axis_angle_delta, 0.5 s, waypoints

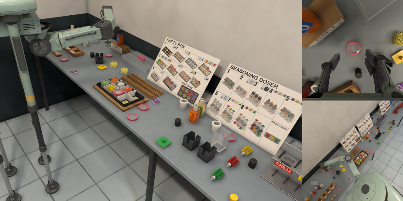R 717 254 95, 0 0 -100, -39 -92 0, 70. Base. Camera 63 -1466 819, 44 71 -55, 87 -49 7

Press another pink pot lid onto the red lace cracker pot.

position: 0.0 -0.2 -1.8; rotation: -0.70 0.69 0.16 0.1
base: 0.0 0.0 0.0
